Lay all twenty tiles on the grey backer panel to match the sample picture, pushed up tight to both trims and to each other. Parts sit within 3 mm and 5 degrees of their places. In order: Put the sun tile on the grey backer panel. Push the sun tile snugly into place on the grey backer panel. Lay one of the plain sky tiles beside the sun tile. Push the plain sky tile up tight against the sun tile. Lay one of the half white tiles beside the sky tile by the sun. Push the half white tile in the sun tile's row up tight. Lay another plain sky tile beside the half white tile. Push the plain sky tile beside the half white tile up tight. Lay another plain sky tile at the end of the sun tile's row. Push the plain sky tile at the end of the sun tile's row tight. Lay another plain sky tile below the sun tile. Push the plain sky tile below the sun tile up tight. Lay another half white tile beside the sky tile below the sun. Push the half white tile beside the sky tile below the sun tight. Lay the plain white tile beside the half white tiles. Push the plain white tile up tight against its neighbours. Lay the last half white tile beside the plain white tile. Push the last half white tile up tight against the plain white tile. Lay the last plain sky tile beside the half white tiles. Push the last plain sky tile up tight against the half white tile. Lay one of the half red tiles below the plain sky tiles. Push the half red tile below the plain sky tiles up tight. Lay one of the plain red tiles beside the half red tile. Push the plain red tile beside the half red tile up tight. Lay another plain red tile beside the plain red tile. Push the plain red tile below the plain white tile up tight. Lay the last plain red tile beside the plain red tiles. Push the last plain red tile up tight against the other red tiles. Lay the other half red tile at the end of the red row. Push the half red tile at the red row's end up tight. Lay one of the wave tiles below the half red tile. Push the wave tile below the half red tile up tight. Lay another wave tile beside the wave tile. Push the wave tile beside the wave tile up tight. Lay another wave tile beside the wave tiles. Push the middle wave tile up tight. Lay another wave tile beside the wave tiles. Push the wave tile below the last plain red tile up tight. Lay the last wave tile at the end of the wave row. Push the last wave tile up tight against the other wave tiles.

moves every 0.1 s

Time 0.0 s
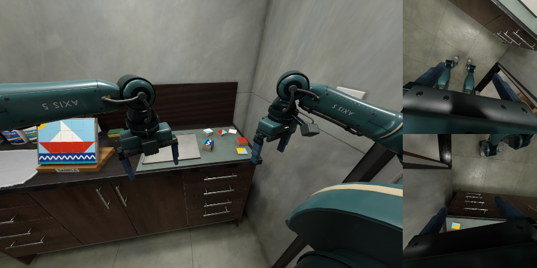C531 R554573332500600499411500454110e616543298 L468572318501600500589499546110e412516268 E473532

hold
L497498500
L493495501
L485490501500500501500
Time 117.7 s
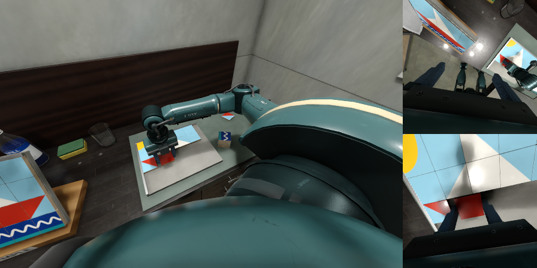C546 R465620327500600500589500546054e537560348 L404533284501600500571500571110e392501214 E455546

R499503502
R499501502500500500510
R499501502500500500507
hold
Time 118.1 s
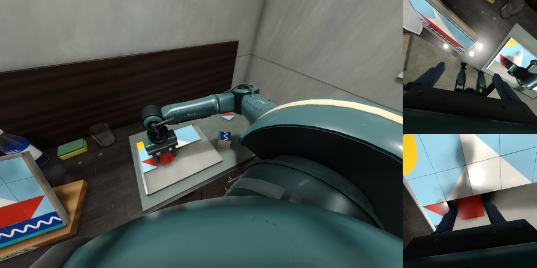C546 R465620328500600500589500546061e537561348 L404533284501600500571500571110e392501214 E455546

hold
R500500500500500501500
R500497500497500506500
R500495500495500511500
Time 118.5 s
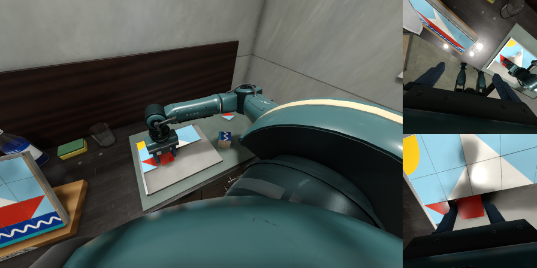C546 R465619328494600497588507546061e539561348 L404533284501600500571500571110e393501214 E455546

R498495499494500512500
R496496498495500509500
R492498498498500505500
R490500497
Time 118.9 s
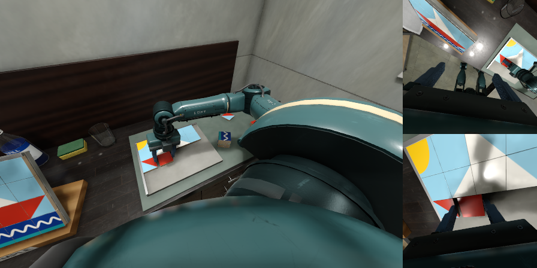C546 R462618327482598491587520545061e545561348 L404533284501600500571500571110e392501214 E455546

R492500497
R494500498
hold
hold
hold
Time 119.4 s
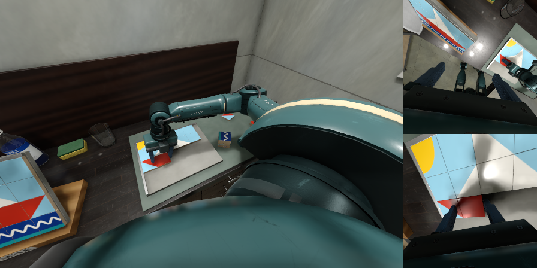C546 R460618326483598491587519545062e543561347 L404533284500600500571500571110e392501214 E455546

R501496501
R503492502500500500511
R504491502
R506492503501500499500
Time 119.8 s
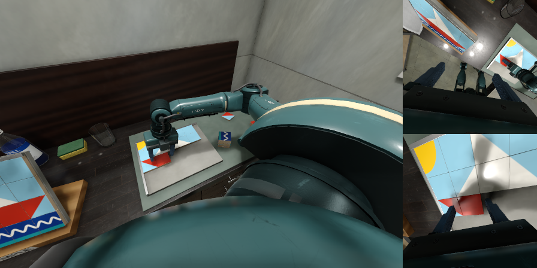C546 R461616327483598491587519545069e544560348 L404533284501600500571500571110e392501214 E455546

R515490507502500496500
R526487512502500494500
R539486519503501493500
R548487524504501492500
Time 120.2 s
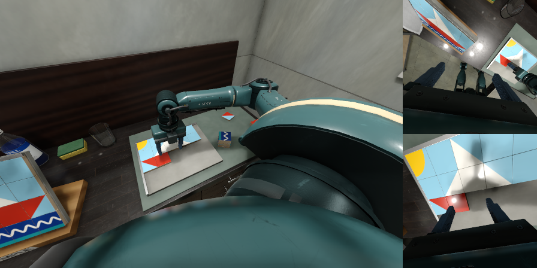C546 R472610333490599495589511545073e552555348 L404533284501600500571500571110e393501214 E455546

R553491526503500493500
R555496527503500494500e544480489
R554499526502501495500
R553499526
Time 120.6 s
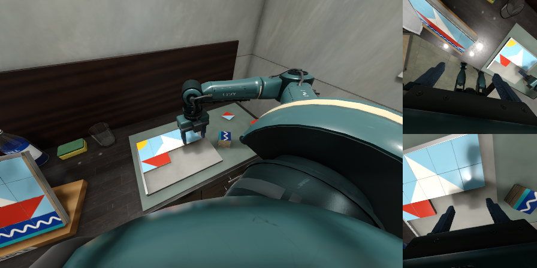C546 R496607344499600500589501545073e571547343 L404533284501600500571500571110e392501214 E455546

R553500525
R555501526
R554500526
R554500526500501499500
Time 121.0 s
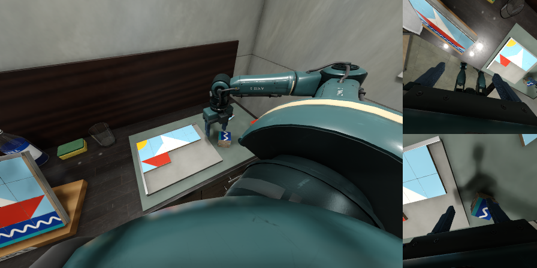C546 R517607354499600500590501545073e590539332 L404533284501600500571500571110e392501214 E455546

R554500526
R554500526
R553501525
R552502525500501500500
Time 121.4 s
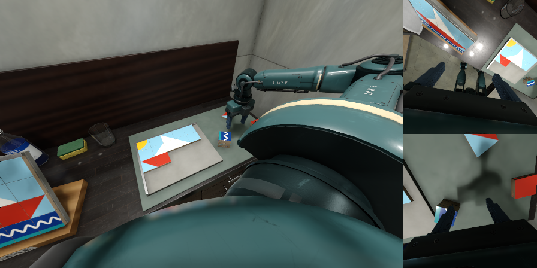C546 R541607366500600500590500544073e599532321 L404533284501600500571500571110e392501214 E455546

R553504526
R553507525e505498493
R548509523e504502495
R541510520
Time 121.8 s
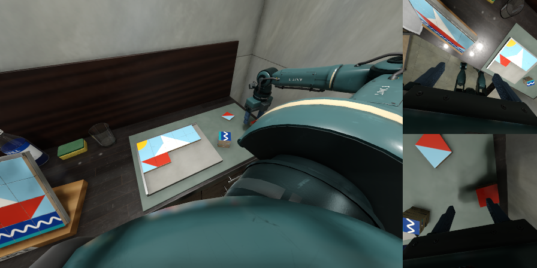C546 R564610378499600500590501543073e602531318 L404533284501600500571500571110e392501214 E455546

R528508514500500499500
R518505508
R507502503
hold
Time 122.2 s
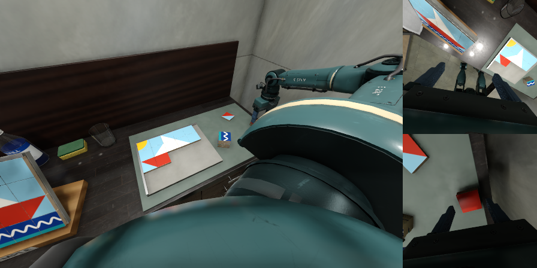C546 R575613383500600500590500543073e601532318 L404534284501600500571500571110e392501214 E455546

hold
hold
R500500501
hold
hold
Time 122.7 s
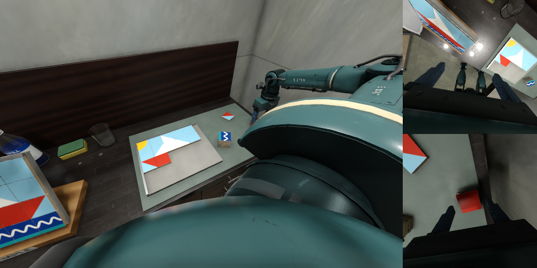C546 R575613383500600500590500543073e601532318 L404534284501600500571500571110e392501214 E455546

hold
R500506499500498500500
R500511499500495500500
R500512499500496500500
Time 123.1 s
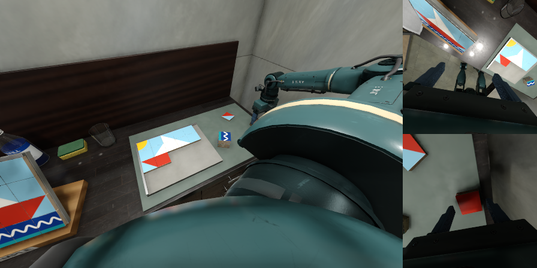C546 R575616383500600500588500547073e601532319 L404534284501600500571500571110e392501214 E455546

R500511500500498500500
R501509500
R501508500
R500505500
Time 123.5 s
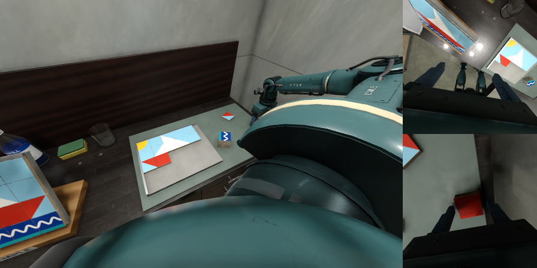C546 R575620383500600500588500547073e600533320 L404534284501600500571500571110e392501214 E455546

R499502500
R499501500
hold
hold
R500500500500500500472
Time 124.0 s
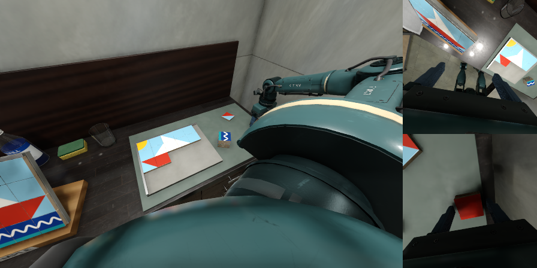C546 R575621383500600500588500547073e600533320 L404534284501600500571500571110e392501214 E455546

hold
hold
hold
hold
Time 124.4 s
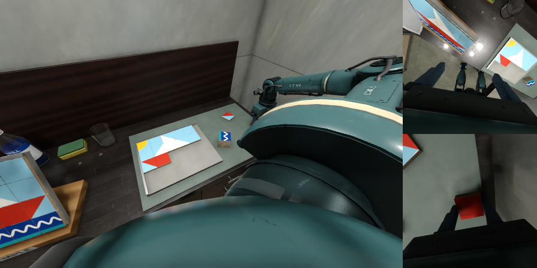C546 R575621383500600500588500547055e600533320 L404534284501600500571500571110e392501214 E455546

hold
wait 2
R500494500
R499488500
R494481497
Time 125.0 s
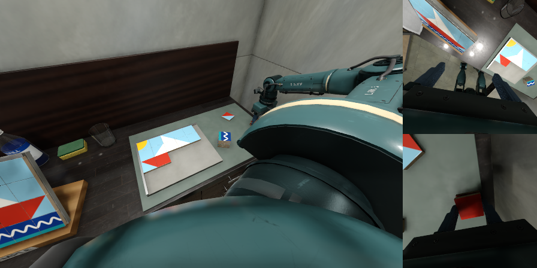C546 R575618383500600500588500547054e600532320 L404534284501600500571500571110e392501214 E455546

R487476493
R474475487
R462480481
R453489476
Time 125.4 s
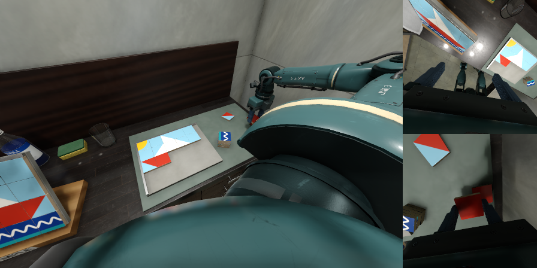C546 R566609379500600500588500548054e602530317 L404534284500600500571500571110e392501214 E455546

R447496474
R445499474500501501500e493511512
R445500473
R446500473
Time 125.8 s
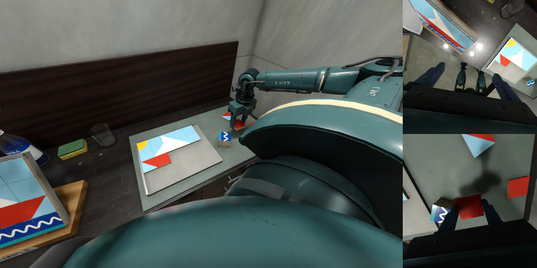C546 R540607365500600501588500547054e598534322 L404534284500600500571500571110e392501214 E455546

R446501473
R445500473
R444500473
R445500473
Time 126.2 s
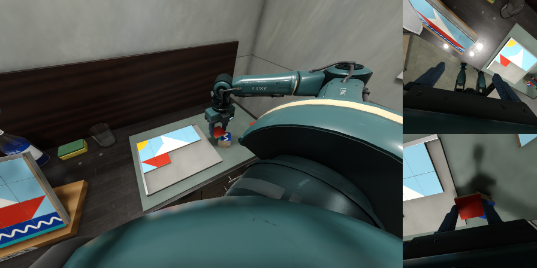C546 R516607353500600500588500547054e587541334 L404534284500600500571500571110e392501214 E455546

R446501473
R445505473500501501500
R446509474
R451512476
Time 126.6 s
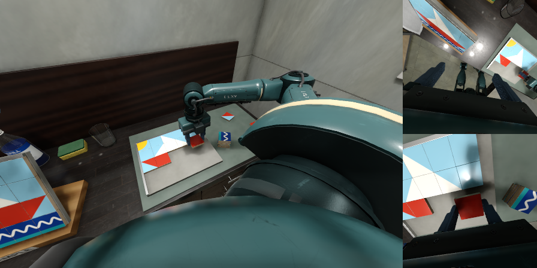C546 R492610341500600500589500546054e567550345 L404534284500600500571500571110e392501214 E455546

R457514478
R469512484
R482508490
R493504496
